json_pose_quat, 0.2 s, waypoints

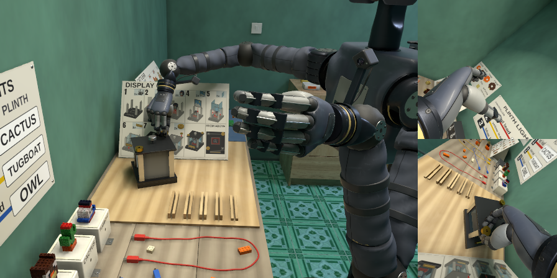R 571 -345 152, -1 -1 -100, 43 90 -2, 19, tips 15 30 124, 24 64 125, 6 64 125, -10 40 64, -21 39 57. L 516 363 481, 95 -28 14, -25 -94 -22, 96, tips 15 12 123, 21 -106 124, 4 -106 125, -13 -107 122, -28 -104 102. Base. Camera 643 765 608, -19 -90 -40, -98 19 3
{"right": {"position": [0.571, -0.345, 0.152], "rotation": [0.003, -0.223, -0.975, 0.008], "gripper": 0.019, "thumb": [0.015, 0.030, 0.124], "index": [0.024, 0.064, 0.125], "middle": [0.006, 0.064, 0.125], "ring": [-0.010, 0.040, 0.064], "little": [-0.021, 0.039, 0.057]}, "left": {"position": [0.516, 0.363, 0.481], "rotation": [0.026, 0.633, -0.164, 0.756], "gripper": 0.096, "thumb": [0.015, 0.012, 0.123], "index": [0.021, -0.106, 0.124], "middle": [0.004, -0.106, 0.125], "ring": [-0.013, -0.107, 0.122], "little": [-0.028, -0.104, 0.102]}, "base": [0.000, 0.000, 0.000]}

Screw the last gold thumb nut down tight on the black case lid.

{"right": {"position": [0.572, -0.344, 0.152], "rotation": [-0.001, -0.405, -0.914, 0.005], "gripper": 0.004, "thumb": [0.016, 0.041, 0.121], "index": [0.023, 0.060, 0.124], "middle": [0.006, 0.056, 0.123], "ring": [-0.010, 0.040, 0.061], "little": [-0.020, 0.040, 0.055]}}
